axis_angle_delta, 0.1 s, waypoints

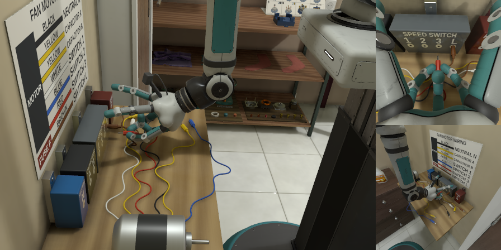R 597 95 56, 83 4 -56, -42 -61 -67, 85, tips 0 -119 127, 112 -36 129, 7 10 145, 12 -17 93, -13 -4 144. Base. Camera 492 847 556, -4 -85 -53, -100 1 7

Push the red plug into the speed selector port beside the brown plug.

position: 1.2 0.2 0.0; rotation: 0.03 -0.14 -0.99 3.0; gripper: 8.2; thumb: 0.0 0.0 0.0; index: 0.0 0.0 0.0; middle: -0.5 -0.4 -0.4; ring: 0.1 0.0 0.1; little: 0.5 0.2 -0.3
base: 0.0 0.0 0.0
